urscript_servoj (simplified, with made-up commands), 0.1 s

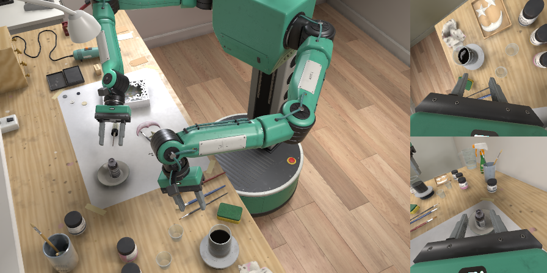R joints 94 37 -110 96 -142 19 -120, 751 -74 929, 67 57 -47, 65 -76 1, 52. L joints 88 25 -77 55 62 -110 -123, 773 314 978, -1 36 -93, 53 -78 -31, 50. Torso joints 565. Camera 1183 724 1915, -50 -44 -75, -67 75 0
right: servoj([1.6427, 0.6543, -1.9172, 1.6699, -2.4779, 0.3306, -2.0982])
right: rq_move(134)
left: servoj([1.5409, 0.4333, -1.3403, 0.9627, 1.0836, -1.9115, -2.1458])
left: rq_move(139)
set_torso([0.565])

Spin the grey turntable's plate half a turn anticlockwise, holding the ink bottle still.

right: servoj([1.7337, 0.7049, -1.9570, 1.7480, -2.4065, 0.3407, -2.1201])
left: servoj([1.5404, 0.4325, -1.3406, 0.9608, 1.0831, -1.9100, -2.1467])
